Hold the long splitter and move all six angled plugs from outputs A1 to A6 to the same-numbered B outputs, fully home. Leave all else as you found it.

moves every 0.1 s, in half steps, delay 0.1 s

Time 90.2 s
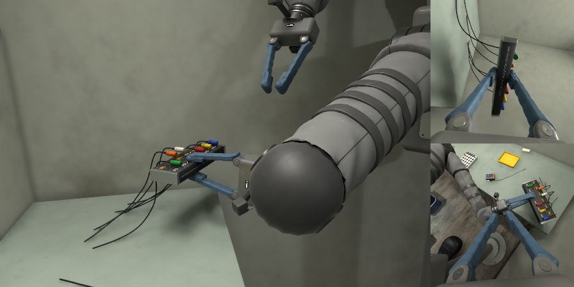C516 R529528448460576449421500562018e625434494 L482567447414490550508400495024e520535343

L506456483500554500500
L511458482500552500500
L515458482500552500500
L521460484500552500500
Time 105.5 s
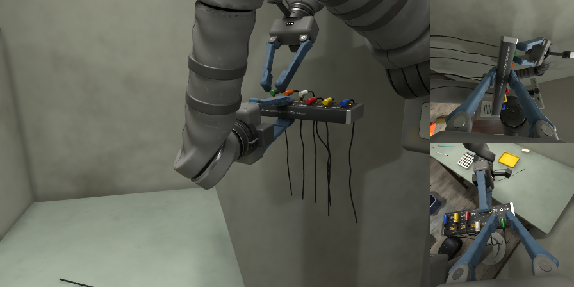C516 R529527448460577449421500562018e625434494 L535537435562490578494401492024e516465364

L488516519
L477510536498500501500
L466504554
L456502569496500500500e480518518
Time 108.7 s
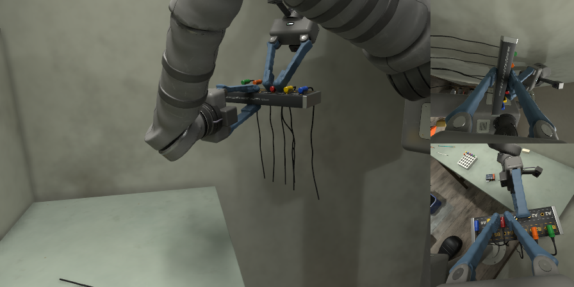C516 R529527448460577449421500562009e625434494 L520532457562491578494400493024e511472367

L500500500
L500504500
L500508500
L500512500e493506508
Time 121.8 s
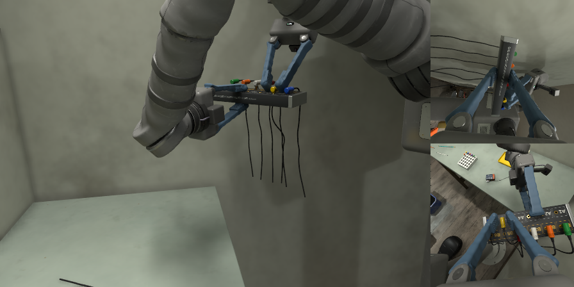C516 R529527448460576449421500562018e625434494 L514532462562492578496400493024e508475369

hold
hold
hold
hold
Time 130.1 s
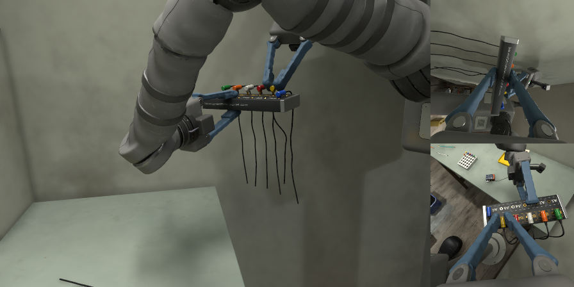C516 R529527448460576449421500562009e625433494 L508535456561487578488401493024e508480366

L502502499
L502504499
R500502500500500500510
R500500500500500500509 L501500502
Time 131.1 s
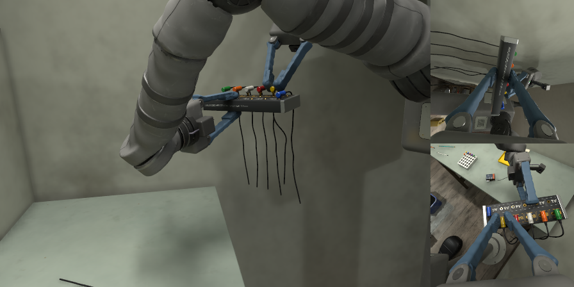C516 R529527448461577449421500562009e625434494 L509535455561487578487401494024e507481366

hold
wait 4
L500500500
L500502500
L500506500
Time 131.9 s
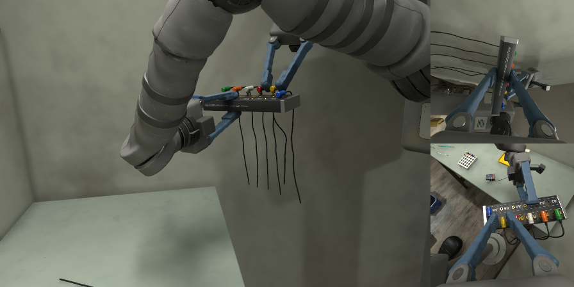C516 R529527448460577449421500562018e625434494 L509536456561487578487401494024e507481366

L502508499
L502512499
L503512501
L499512507500500500500
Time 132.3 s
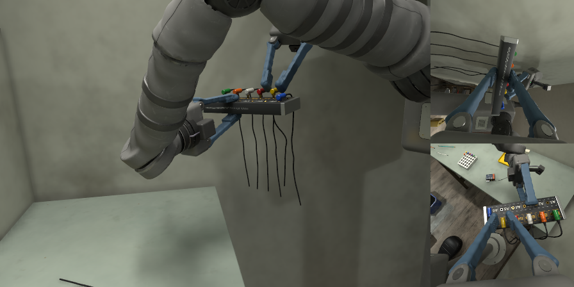C516 R529527448460577449421500562018e625434494 L509537455561487578487401494024e507482366

L499508514501500502500
L496506530500500504500
L495504540499500507500
L494500550500500509500
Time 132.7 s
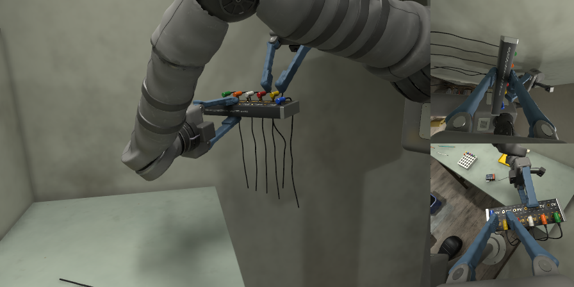C516 R529527448460577449421500562018e625434494 L508539458561488578489401493024e506483368

L495500551500500509500
L495494544500500509500
L496488534
L497482523500500504500
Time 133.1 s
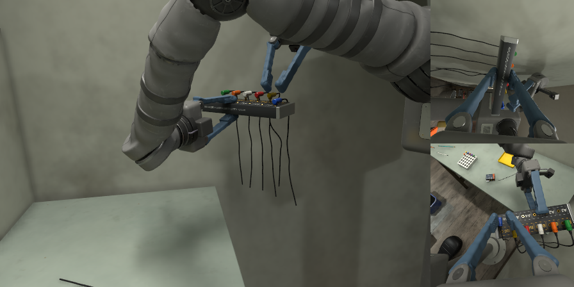C516 R529527448460577449421500562018e625434494 L508539465562491578494400493024e504482373

L498476513
L499472505
L500470500
L500474500
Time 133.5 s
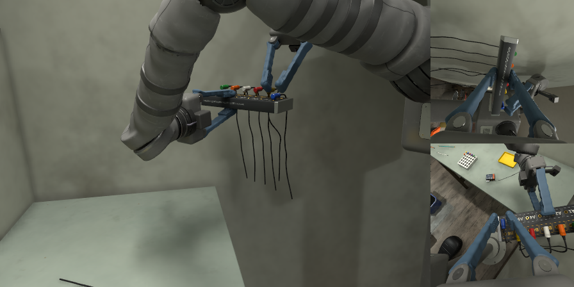C516 R529527448460577449421500562018e625434494 L507536467562493578496400494024e504480374

L500478500
hold
hold
L500496500
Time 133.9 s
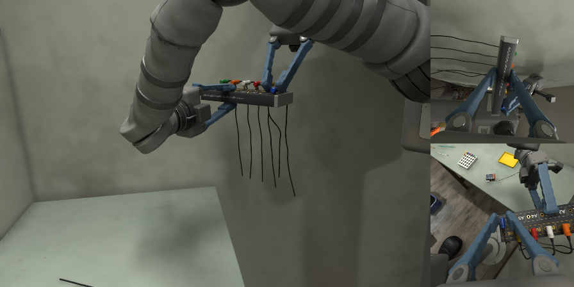C516 R529527448460577449421500562018e625434494 L507533467562492578496400493024e505478373

hold
hold
hold
hold
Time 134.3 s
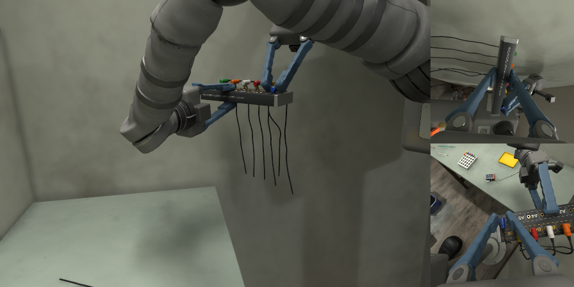C516 R529527448460577449421500562018e625434494 L507532467562492578496400493024e505478373

hold
hold
L500498500501500495500
L500498500504502491500
hold
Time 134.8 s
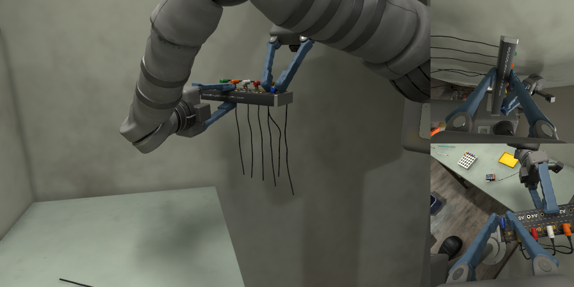C516 R529527448460577449421500562018e625434494 L507532467562492578496400493024e505478373

hold
hold
R500500500
R500500500500500500482
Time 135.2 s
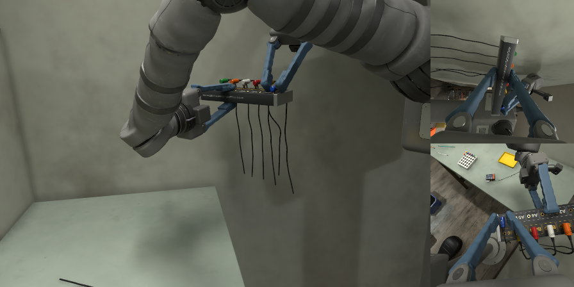C516 R529527448460577449421500562018e625434494 L507532467563489577493401492024e505480373

hold
hold
hold
hold
hold
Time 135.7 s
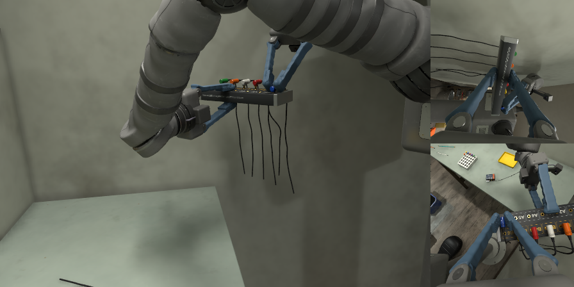C516 R529527448460577449421500562009e625434494 L507532467563489577493401492024e505480373

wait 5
L500502500503500501500
L500504500504500502500
L500508500505500504500
L500508500506500506500
L500510500507500508500
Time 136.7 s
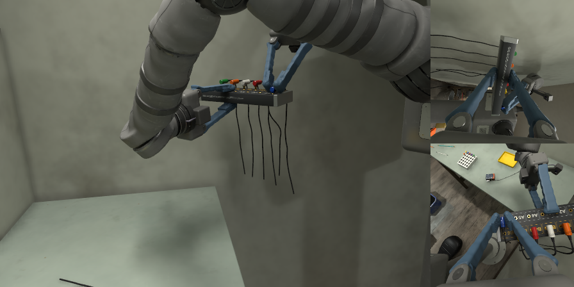C516 R529527448461577449421500562009e625434494 L507533468563489577493401491024e504481373

L499510498508500509500
L499510498509498511500
hold
hold
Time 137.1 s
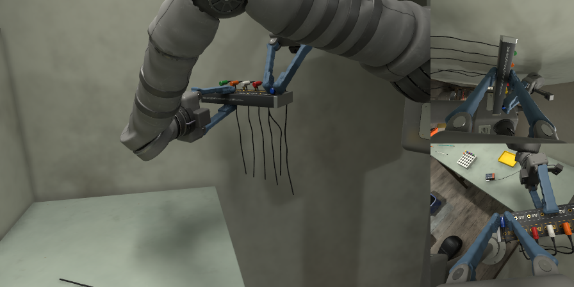C516 R529528448461577450421500562009e625434494 L507534467563488577494401490024e504482373

hold
hold
hold
L500504500
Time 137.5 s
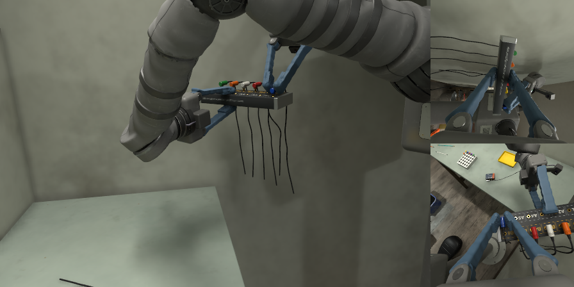C516 R529528448461577449421500562009e625434494 L507534467563488577495401489024e504482373

L503504501
L501504502
L501504502
L500504500
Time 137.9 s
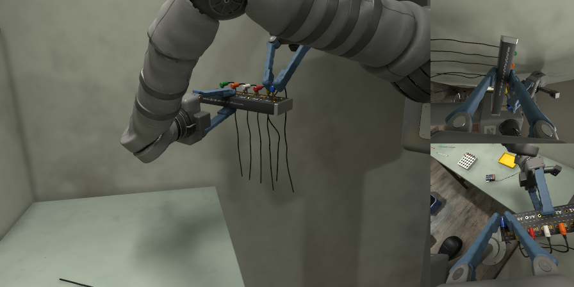C516 R529527448460576449421500562009e625434494 L507535467563489577499401487024e504482373

L500504500498500497500
hold
L500502500
hold
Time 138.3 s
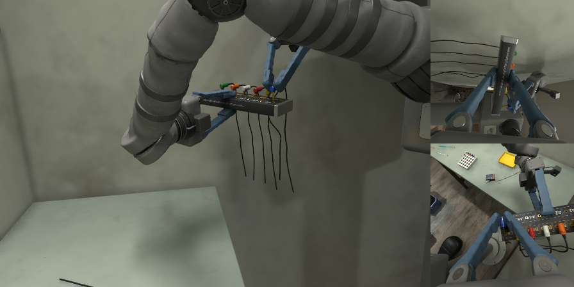C516 R529527448460576449421500562009e625434494 L507536467563489577498401488024e503482374

hold
hold
hold
hold
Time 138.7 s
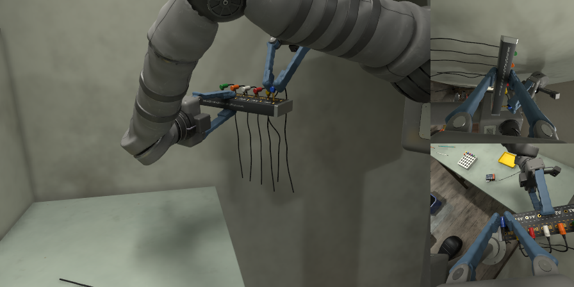C516 R529527448460577449421500562009e625434494 L507537467563490577498401488024e503483374

hold
hold
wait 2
L499500498
L497504495
